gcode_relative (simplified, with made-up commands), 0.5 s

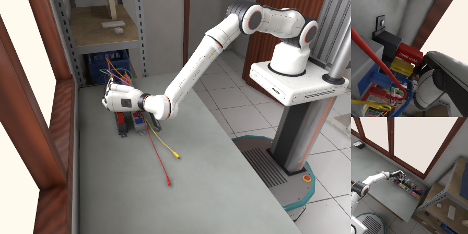R 857 -83 118, 8 -98 -18, 99 6 9, 0, tips 21 56 153, 26 77 156, 9 64 89, -14 61 80, -31 59 72. Base. Camera 882 820 651, -25 -76 -61, -95 31 0

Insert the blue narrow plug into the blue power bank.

G91 G1 X1.7 Y1.1 Z5.3 A0.3 B-0.3 C0.1 S0.0
M100 (thumb) -4.0 -14.0 8.1
M100 (index) -3.0 14.6 10.2
